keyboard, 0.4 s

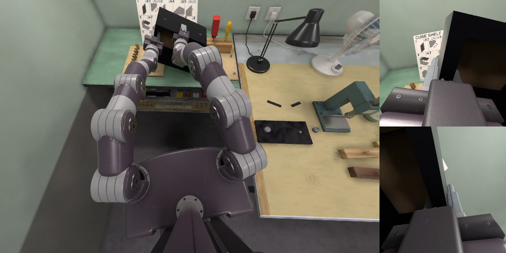R -37 474 785, 4 2 100, 35 -94 1, 21. L -188 500 788, 5 -2 100, 93 36 -4, 21. Base. Camera 1548, 0 91 41, 100 0 0

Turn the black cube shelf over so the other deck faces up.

R> a29 f28 w1 l14 x20 L> a16 f65 w1 l14 x21
